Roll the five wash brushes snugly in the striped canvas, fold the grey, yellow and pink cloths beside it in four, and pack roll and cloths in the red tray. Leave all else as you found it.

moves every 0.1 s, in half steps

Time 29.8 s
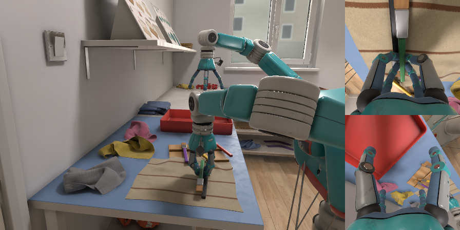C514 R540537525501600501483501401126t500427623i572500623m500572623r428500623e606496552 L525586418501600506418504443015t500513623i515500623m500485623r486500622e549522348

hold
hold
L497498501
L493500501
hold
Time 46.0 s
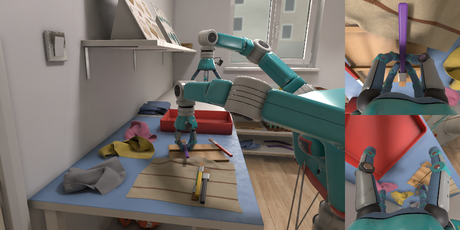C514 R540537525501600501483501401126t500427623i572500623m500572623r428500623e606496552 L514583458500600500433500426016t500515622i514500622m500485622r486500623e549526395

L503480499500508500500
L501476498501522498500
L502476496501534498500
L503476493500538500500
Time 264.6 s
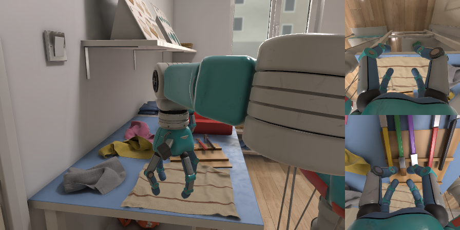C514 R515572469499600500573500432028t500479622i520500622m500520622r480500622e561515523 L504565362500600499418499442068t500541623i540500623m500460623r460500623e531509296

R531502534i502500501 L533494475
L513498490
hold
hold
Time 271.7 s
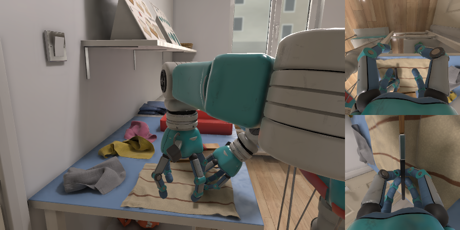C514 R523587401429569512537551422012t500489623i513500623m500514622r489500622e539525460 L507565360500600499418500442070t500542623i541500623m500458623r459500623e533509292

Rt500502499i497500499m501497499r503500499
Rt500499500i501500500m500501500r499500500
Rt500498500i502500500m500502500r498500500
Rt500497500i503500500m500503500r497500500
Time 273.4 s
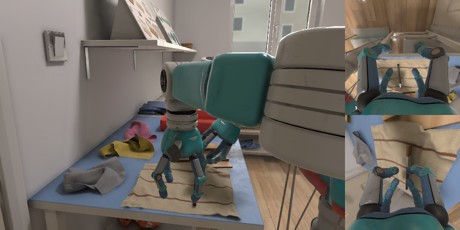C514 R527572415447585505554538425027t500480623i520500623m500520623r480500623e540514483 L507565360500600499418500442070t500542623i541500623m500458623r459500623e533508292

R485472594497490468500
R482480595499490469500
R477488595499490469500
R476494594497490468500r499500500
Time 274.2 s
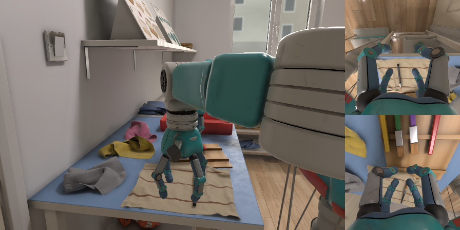C514 R517570455492600496575503434028t500479623i521500623m500521623r479500623e559514520 L507565360500600499418500442070t500542623i541500623m500458623r459500623e533508292

R483508554497494481500
hold
R502498501
R503498499
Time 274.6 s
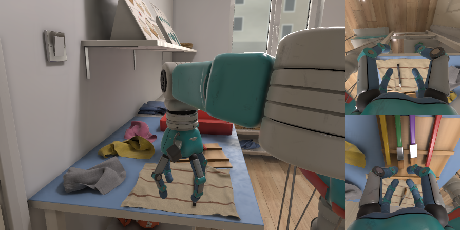C514 R515571462500600495577496436028t500479623i521500623m500521623r479500623e560515522 L507565360500600499418500442070t500542623i541500623m500458623r459500623e533508292

R500500504
R497506527498498499500
R492514553496496500500t500501500i498500499m500499500r501500500
R490522566496496500500i500500499m500500501
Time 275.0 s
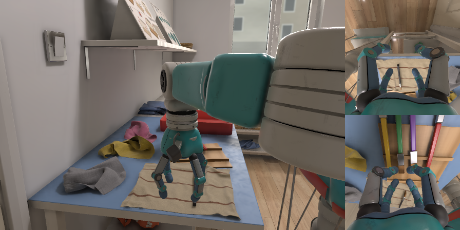C514 R514573467501600493578495437028t500479623i521500623m500521623r479500623e563516525 L507565360500600499418500442070t500542623i541500623m500458623r459500623e533508292

R489530563496496500500i499500500m500499500
R491544551496496500500e523518521
R493552536496496500500e514520513
R498542519
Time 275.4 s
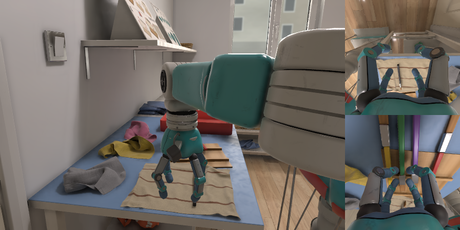C514 R512583478501599490579492440027t500480623i520500623m500520623r480500623e568520529 L507565360500600499418500442070t500542623i541500623m500458623r459500623e533509292

R500526504
R500518500i501500500
R500518500
hold
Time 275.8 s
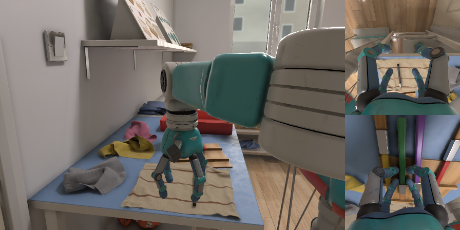C514 R512588479501599489580492440027t500480623i520500623m500520623r480500623e568523529 L507565360500600499418500442070t500542623i541500623m500458623r459500623e533508292

R503500499
Rm500501500
Rt500505500i495500500m500496500r504500500
hold
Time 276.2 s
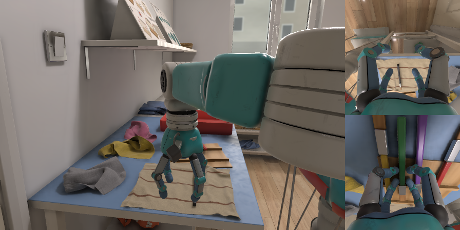C514 R512589479501599489580492440026t500481623i520500623m500520623r480500623e568523529 L507565360500600499418500442070t500542623i541500623m500458623r459500623e533508292

Ri495500500m500496500r505500500
Rt500505500i494500500m500495500r505500500
Rt500499500i500500499m500499500r503500500
Rt500503498i494500497m500495498r505500498
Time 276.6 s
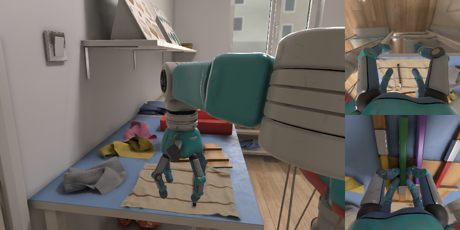C514 R512589479501599489580493440019t500484624i517500624m500517624r484500624e568523529 L507565360500600499418500442070t500542623i541500623m500458623r459500623e533508292

Rt500507496i489500494m500490495r509500495
Rt500510495i486500493m500487493r513500493
hold
Rr511500494
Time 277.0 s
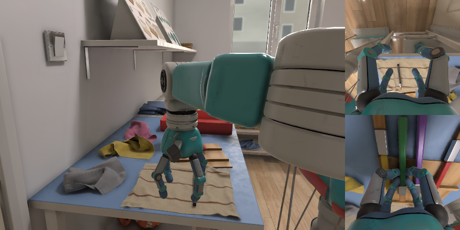C514 R512589479501599489580493440016t500486622i515500622m500515622r486500623e568523529 L507565360500600499418500442070t500542623i541500623m500458623r459500623e533508292

hold
hold
R505466483502502501500
R509436465502506501500
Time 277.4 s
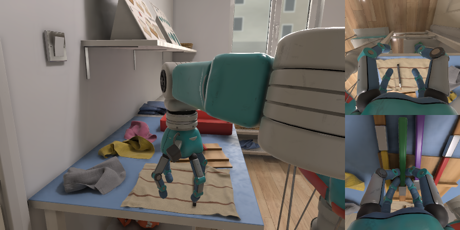C514 R512584477501599490579493439016t500486622i515500622m500515622r486500622e567522529 L507565360500600499418500442070t500542623i541500623m500458623r459500623e533508292

R513432442502508501500
R515448428503508499500
R516464420503506499500e463478464
R518470416503506499500e460484458
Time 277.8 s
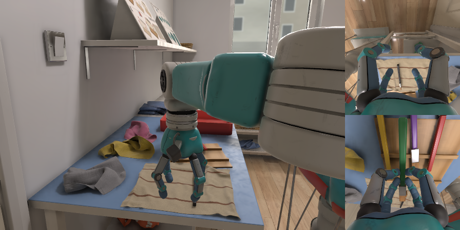C514 R515575461501600492575494435016t500486622i515500622m500515622r486500622e562517524 L507564360500600499418500442070t500542623i541500623m500458623r459500623e533508292

R518478414504508500500e458488453
R517484413503508499500
R515488412502508501500
R516494411502508501500
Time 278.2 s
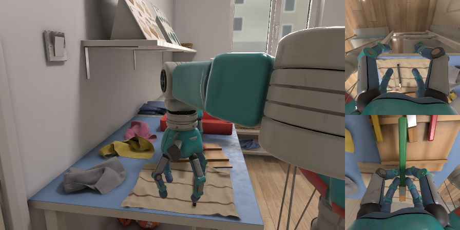C514 R519572443500600495571496430016t500486622i515500622m500515622r486500622e553515513 L507564360500600499418500442070t500542623i541500623m500458623r459500623e533508292

R516498411502508501500
R513502412503508499500
R513506412503508499500
R513512412502506501500
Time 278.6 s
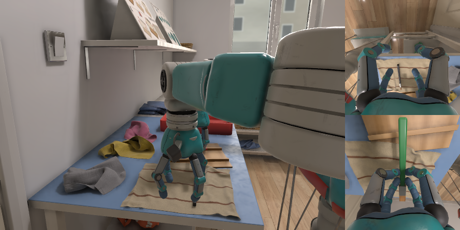C514 R521573424500600497567497426016t500486622i515500622m500515622r486500622e544516497 L507565360500600499418500442070t500542623i541500623m500458623r459500623e533508292

R512520413502506501500e473506422
R509526416502508501500
R504536423504508500500
R501542433504508500500
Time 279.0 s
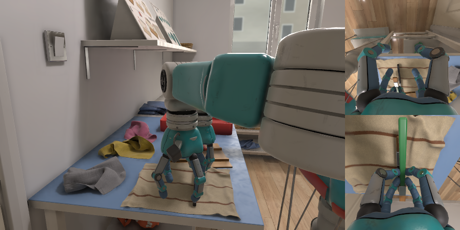C514 R523581407500600500563500423016t500486622i515500622m500515622r486500622e539518480 L507564360500600499418500442070t500542623i541500623m500458623r459500623e533508292

R501530459
hold
R500498500i488499494r511499494
hold
R503498499
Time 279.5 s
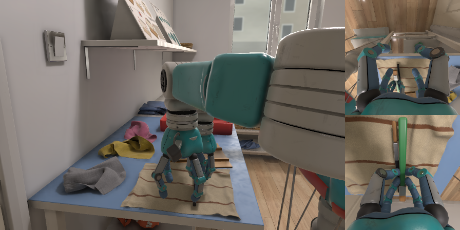C514 R523583403500600500562500422016t500486622i515500622m500515622r486500622e539521474 L507564360500600499418500442070t500542623i541500623m500458623r459500623e533508292

R503504497i489499495r511499495
R503510497499498502500
R504514495
R504514495500498500500t500506497i491499496m500492496r508499496
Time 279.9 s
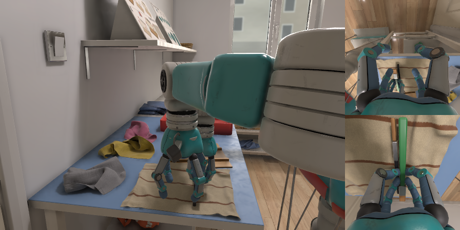C514 R523586403499600500563500422016t500486622i515500623m500515622r486500622e539522474 L507565360500600499418500442070t500542623i541500623m500458623r459500623e533508292

Rt500502499i497500499m500497499r503500499
R503500499t500499500i501500500m500501500r499500500
Rt500498500i502500500m500502500r498500500
Rt500497500i503500500m500503500r497500500
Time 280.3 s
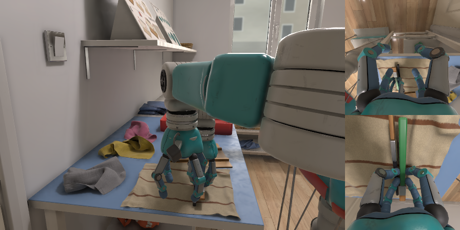C514 R524587402500600500563500423019t500484623i517500623m500516623r484500623e539523473 L507565360500600499418500442070t500542623i541500623m500458623r459500623e533508292

hold
hold
hold
Rt500499500
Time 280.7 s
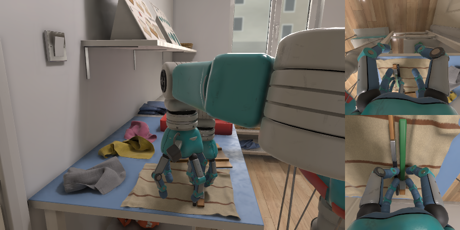C514 R524587402500600500563500422023t500482623i519500623m500518623r482500623e539523473 L507565360500600499418500442070t500542623i541500623m500458623r459500623e533508292

hold
hold
R500464515498496499500
R499432532498494499500
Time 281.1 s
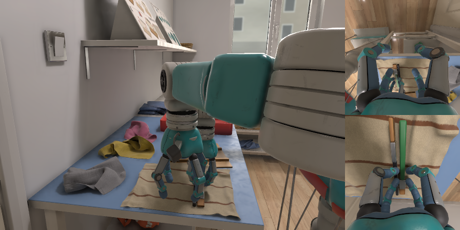C514 R523584403500600500564500423024t500481623i519500623m500519623r482500623e539522475 L507565360500600499418500442070t500542623i541500623m500458623r459500623e533508292

R494428552498494499500i501500500m500501500r499500500
R491444568498494499500t500499500
R486460581497494501500e520478579
R485472588497492501500i501500500m500501500r499500500e524484579
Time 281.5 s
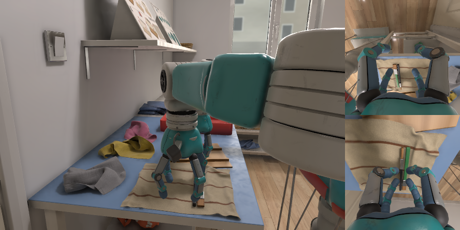C514 R521572417500600498567498426026t500481623i519500623m500519623r481500623e541515488 L507565360500600499418500442070t500542623i541500623m500458623r459500623e533509292

R483480589498492499500e528492576
R480488590498494499500e530496570
R478496589498494499500
R478498589497494501500
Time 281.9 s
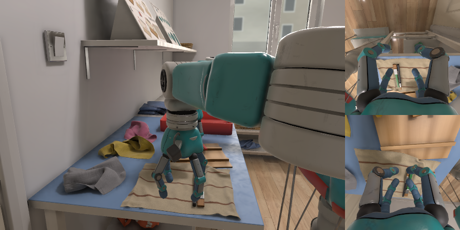C514 R516570436501600496571496430026t500480623i520500623m500520623r480500623e548514504 L507564360500600499418500442070t500542623i541500623m500458623r459500623e533508292

R478502589499494502500
R476504588499494502500
R474506587498494499500
R474508587498494499500
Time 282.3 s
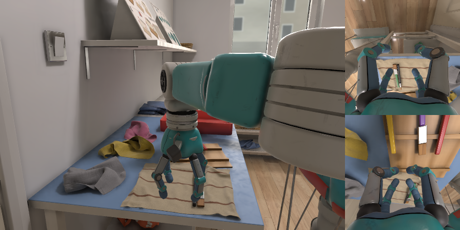C514 R511571455501600494574495433026t500480623i520500623m500520623r480500623e555516516 L507565360500600499418500442070t500542623i541500623m500458623r459500623e533508292

R474510587500494500500e530500535
R475512581499494502500
R485506548
R497500516500498500500
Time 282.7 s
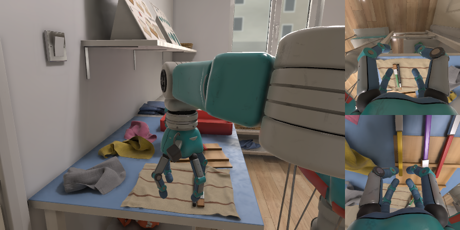C514 R505574471501600493577495436026t500480623i520500623m500520623r480500623e561517522 L507564360500600499418500442070t500542623i541500623m500458623r459500623e533508292

R500496500
hold
R500500504
R496508533497500501500
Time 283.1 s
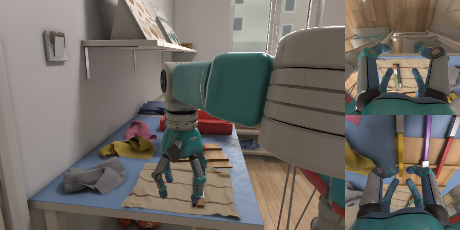C514 R505574471501600493577495436026t500480623i520500623m500520623r480500623e560517522 L507565360500600499418500442070t500542623i541500623m500458623r459500623e533508292

R491518559
R490540561497500501500
R491556544498500499500
R497546523498500499500
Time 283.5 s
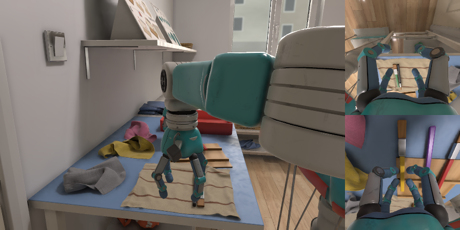C514 R503582482501600491577493437026t500480623i520500623m500520623r480500623e564521526 L507565360500600499418500442070t500542623i541500623m500458623r459500623e533508292

R499528506
R503518499
R503516499
R500510500
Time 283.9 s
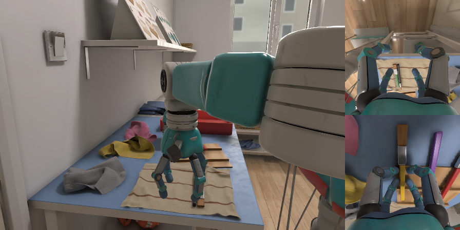C514 R503588483501600490577493437026t500480623i520500623m500520623r480500623e564524526 L507565360500600499418500442070t500542623i541500623m500458623r459500623e533508292

hold
hold
Rt500503500i496500500m500497500r504500500
Rt500504500i495500500m500496500
Rm500496500r504500500
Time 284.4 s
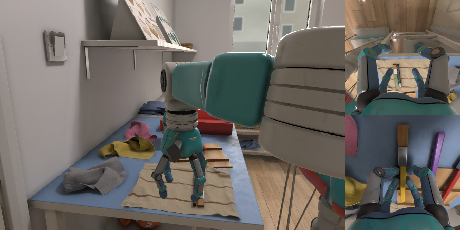C514 R503589483501600490577493437023t500482623i518500623m500518623r482500623e564525526 L507565360500600499418500442070t500542623i541500623m500458623r459500623e533508292

Rt500504500i495500500m500496500r505500500
Rt500499500i499500500m500495500r505500500
Rt500502499i495500498m500496498r504500498
Rt500506497i490500494m500491495r508500495
Rt500509496i486500493m500488493r512500493
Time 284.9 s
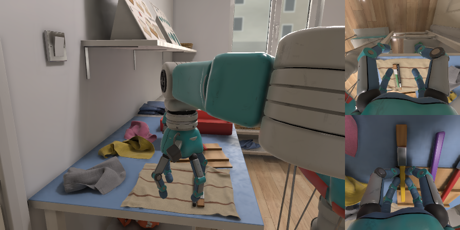C514 R503589483501600490577493437019t500484623i515500623m500516623r485500623e564525526 L507565360500600499418500442070t500542623i541500623m500458623r459500623e533508292

hold
Ri489500495
Rm500490495
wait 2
R509464480502502501500
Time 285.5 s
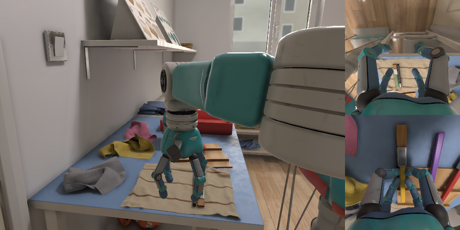C514 R503589483501600490577493437017t500485622i514500622m500515622r485500622e564525526 L507565360500600499418500442070t500542623i541500623m500458623r459500623e533508292

R519434458502504501500
R526430437502506501500e488464488
R531448424503508499500e482468481
R533464416503506499500
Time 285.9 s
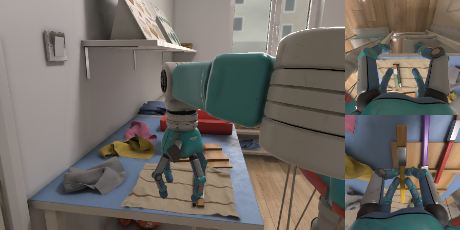C514 R507577471500600492574495433017t500485622i514500622m500515622r485500622e562518524 L507564360500600499418500442070t500542623i541500623m500458623r459500623e533508292

R535472412503506499500
R534482410503506499500
R534486408503506499500
R533490407502506501500
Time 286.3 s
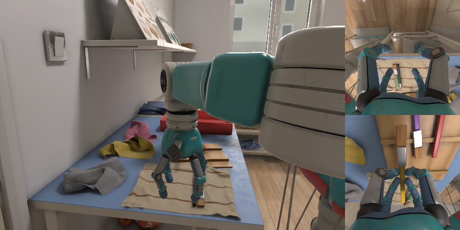C514 R514573452500600495571496430017t500485622i514500622m500515622r485500622e555516516 L507565360500600499418500442070t500542623i541500623m500458623r459500623e533508292

R533494407502506501500
R533498407503506499500e461494439
R532504409503506499500e462496433
R530508408503508499500e464498427
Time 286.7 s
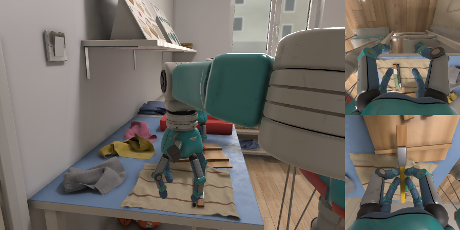C514 R521573433500600497568498427017t500485622i514500622m500515622r485500622e547515503 L507565360500600499418500442070t500542623i541500623m500458623r459500623e533509292

R528512407e467504422
R524518408500506500500t500508496i489499495r511499494e469512416
R522528411502508501500i489499495r511499494
R515538417502508501500i489499495r511499494
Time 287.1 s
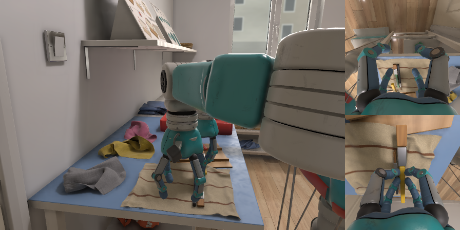C514 R527578413500600499564499423016t500485622i514500623m500515622r486500622e541518485 L507565360500600499418500442070t500542623i541500623m500458623r459500623e533509292

R510544428502506501500i489499494r511499494
R506530457i489498494r511498494
Ri489498495r511498495
R501498498i489498495r511498495
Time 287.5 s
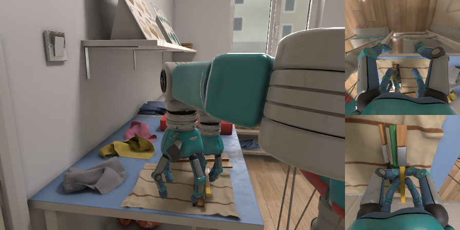C514 R528584403500600500562500422016t500485622i514500622m500515622r486500622e539522475 L507565360500600499418500442070t500542623i541500623m500458623r459500623e533508292

Ri489498495r511498495
Ri489498494r511498494
R502506501i489498495r511498495
R503514499i489498495r511498495
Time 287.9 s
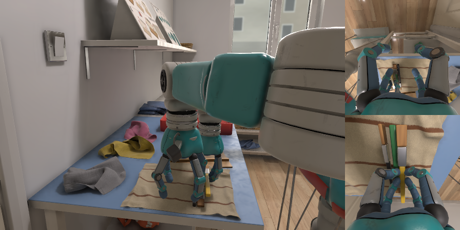C514 R528585403500600500562500422016t500485622i514500622m500515622r486500622e539522475 L507565360500600499418500442070t500542623i541500623m500458623r459500623e533508292

R502518496i489498495r511498495
R501516498t500506497i492499496m500493497r508499496
R503508499501500498500t500502499i497500499m500497499r503500499
Rt500499500i501500500m500501500r499500500
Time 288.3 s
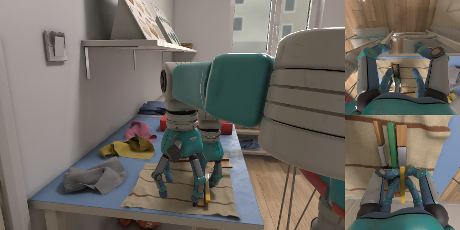C514 R528588403500600500562500422017t500485622i515500623m500515622r485500622e539524475 L507565360500600499418500442070t500542623i541500623m500458623r459500623e533508292

Rt500498500i502500500m500502500r498500500
Rt500497500i503500500m500503500r497500500
hold
R500498500
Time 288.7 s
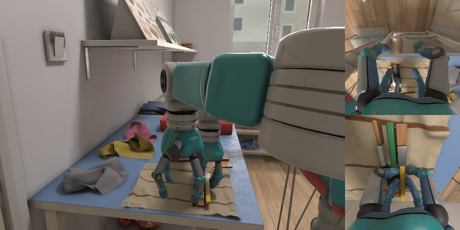C514 R528588403501600500562499422023t500482623i517500623m500518623r482500623e539524474 L507565360500600499418500442070t500542623i541500623m500458623r459500623e533508292

Ri502500500
Rm500501500r499500500
Rt500499500i502500500r499500500
Rm500501500r498500500
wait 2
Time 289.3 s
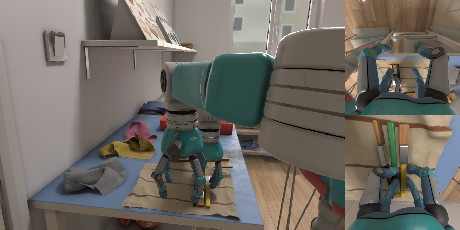C514 R528588403501600500562499422026t500480622i520500623m500519623r480500623e539524474 L507565360500600499418500442070t500542623i541500623m500458623r459500623e533508292

R502462514499498502500
R501428533498494504500
R497426556498494504500
R496444573500494500500
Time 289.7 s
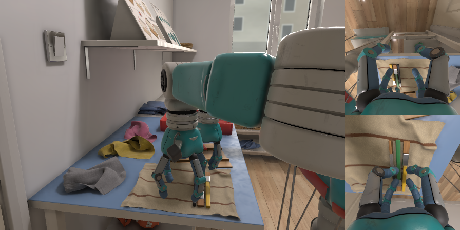C514 R527576411499600499565500424026t500480622i520500623m500520623r480500623e540518482 L507564360500600499418500442070t500542623i541500623m500458623r459500623e533508292

R494460583498492499500e523476582
R493470589498492499500e529478583
R494478592498494499500
R493486593497494501500
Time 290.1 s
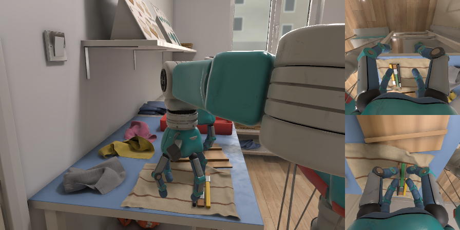C514 R525571430500600497568498427026t500480622i520500623m500520623r480500623e546514499 L507564360500600499418500442070t500542623i541500623m500458623r459500623e533508292

R493496595498492499500
R491496594500492500500
R492498593499492502500
R492500593497494501500
